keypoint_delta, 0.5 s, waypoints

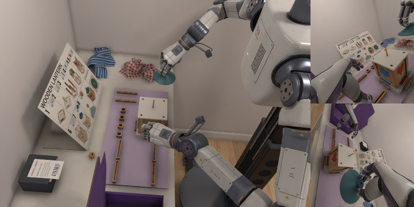R 109 748 922, -29 94 19, -67 -6 -74, 21, tips 15 27 124, 24 63 125, 6 63 125, -10 40 62, -20 38 55. L 73 836 627, -16 89 42, 86 33 -38, 82, tips 15 2 124, 24 -95 125, 7 -95 125, -10 -40 66, -21 -39 60. Base. Camera 997, 6 72 69, 100 -8 0

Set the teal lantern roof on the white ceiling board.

R458485378490500489510502511t501511497i499493498m500495498r500500500l500500500 L499500500501500499501500499t500500500i500500500m500500500r500500500l500500500 B500500500
